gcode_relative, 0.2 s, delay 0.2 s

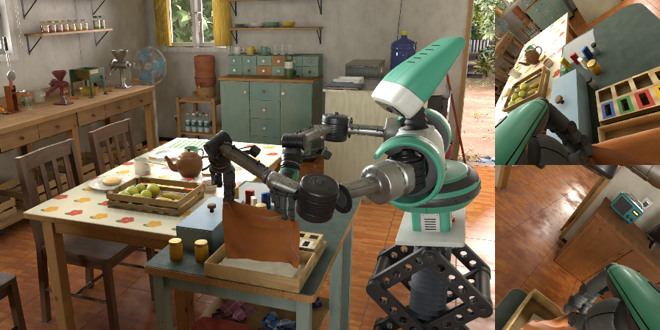R 362 255 1007, 1 -1 -100, -5 100 -1, 0, tips 14 44 124, 25 52 126, 5 57 124, -10 43 56, -22 42 51. L 555 260 1041, 0 -1 -100, -35 94 0, 0, tips 14 -40 122, 24 -44 123, 5 -52 124, -10 -43 56, -22 -42 51. Base. Camera -79 1595 1594, 38 -88 -29, -92 -39 -2

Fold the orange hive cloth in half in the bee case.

T1 G91 G1 X-0.7 Y13.5 Z0.7
T2 G91 G1 X-0.1 Y14.2 Z3.2 A0.0 B0.0 C2.1 S0.0
